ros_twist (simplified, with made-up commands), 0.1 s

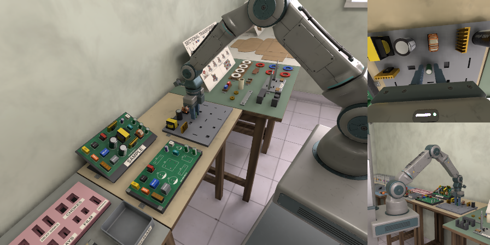R 618 51 828, 0 0 -100, 22 -98 0, 26. Base. Camera 99 608 1398, 57 -53 -63, -73 -68 -9

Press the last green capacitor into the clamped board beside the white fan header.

twist: {linear: {x: 0.000, y: 0.000, z: 0.000}, angular: {x: 0.00, y: 0.00, z: 0.00}}
gripper: {position: 0.000}
cmd_vel: {linear: {x: 0.000, y: 0.000}, angular: {z: 0.00}}
